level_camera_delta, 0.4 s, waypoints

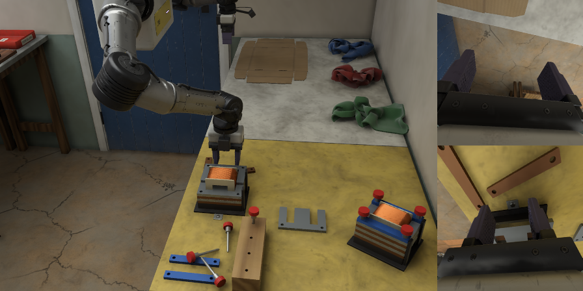R -6 723 1059, 0 100 0, 99 0 -16, 50. L 16 614 1815, 0 100 0, -13 0 -99, 94. Base. Camera 793, -2 54 84, 100 4 0

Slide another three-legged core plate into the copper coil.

R497500479500500500500 L500500500 B500500500
